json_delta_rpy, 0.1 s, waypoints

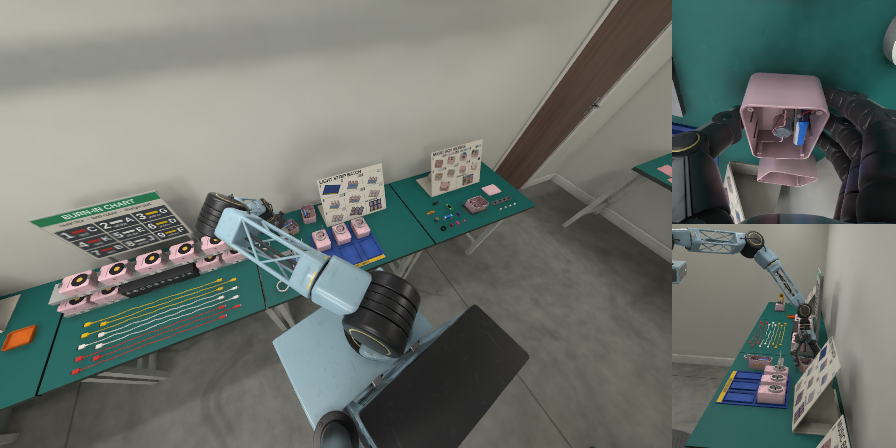R 819 -34 839, 4 -33 -94, 99 11 0, 78, tips 0 -52 176, 30 50 178, 0 49 178, -30 49 178. Camera 1 161 1936, 49 -34 -80, -57 -82 0

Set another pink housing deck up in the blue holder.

{"arm": {"position": {"x": -0.6, "y": -0.2, "z": 0.9}, "rotation": {"roll": 0.9, "pitch": 0.1, "yaw": -0.2}, "grip": 0.40, "thumb": {"thumb_x": 0.0, "thumb_y": 27.8, "thumb_z": -5.3}, "index": {"index_x": 0.0, "index_y": -15.0, "index_z": -2.0}, "middle": {"middle_x": 0.0, "middle_y": -15.0, "middle_z": -2.0}, "ring": {"ring_x": 0.0, "ring_y": -15.0, "ring_z": -2.0}}}
